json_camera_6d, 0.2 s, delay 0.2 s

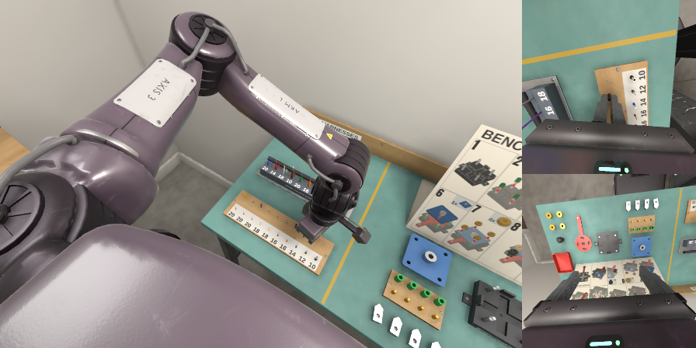R 534 124 302, 0 58 81, -82 -47 33, 110. L 137 156 639, 0 58 81, -76 54 -38, 6. Base. Head 35 54. Camera 641, 0 -58 -81
{"right": {"position": [0.534, 0.124, 0.302], "rotation": [-0.572, 0.667, -0.476, -0.820, -0.466, 0.333], "gripper": 0.110}, "left": {"position": [0.137, 0.156, 0.639], "rotation": [0.656, 0.614, -0.440, -0.755, 0.535, -0.379], "gripper": 0.006}, "base": [0.000, 0.000, 0.000], "head": [0.610, 0.949]}

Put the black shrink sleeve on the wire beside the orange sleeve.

{"right": {"position": [0.533, 0.124, 0.302], "rotation": [-0.572, 0.668, -0.475, -0.820, -0.465, 0.334], "gripper": 0.110}, "left": {"position": [0.138, 0.130, 0.607], "rotation": [0.656, 0.614, -0.440, -0.755, 0.535, -0.379], "gripper": 0.006}, "base": [0.000, 0.000, 0.000], "head": [0.608, 0.949]}
